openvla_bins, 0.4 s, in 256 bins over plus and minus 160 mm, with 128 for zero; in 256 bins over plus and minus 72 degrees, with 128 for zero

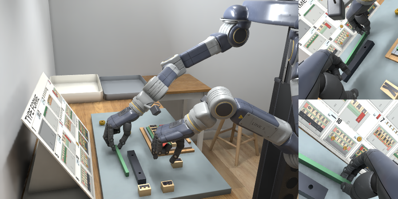R -114 159 923, -16 94 30, -94 -5 -34, 5, tips 15 36 124, 24 55 126, 6 56 125, -10 41 57, -21 40 52. L 44 169 792, -16 92 37, 97 21 -10, 20, tips 15 -22 124, 15 -71 126, 6 -44 74, -10 -40 66, -21 -39 60. Base. Camera 518, 3 -94 -35

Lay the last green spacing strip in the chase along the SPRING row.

149 91 132 129 129 128 0 128 128 128 128 128 128 128 128 128 128 129 127 128 128 128 128 128 128 128 128 128 54 128 128 128 128 128 128 128 128 128 128 128 128 128 128 128 128 128 128
